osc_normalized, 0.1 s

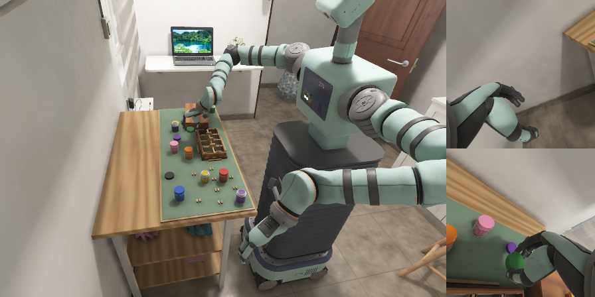R 528 -224 83, 1 0 -100, 87 -49 1, 29, tips 13 18 104, 20 60 105, 5 60 105. L 442 438 146, 0 -1 -100, -90 -43 0, 50, tips 12 -8 104, 20 -70 105, 5 -70 105. Base. Camera 617 729 695, -20 -77 -60, -98 21 6

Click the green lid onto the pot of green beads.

[-0.071, -0.129, 0.032, 0.002, 0.005, -0.083, 0.65, 0.000, 0.000, 0.000, 0.000, 0.000, 0.000, 0.000, 0.000, 0.000, -0.002, -0.002, 0.002, 0.000, 0.000, 0.000, -0.26, 0.000, 0.000, 0.000, 0.000, 0.000, 0.000, 0.000, 0.000, 0.000, 0.000, 0.000, 0.000]
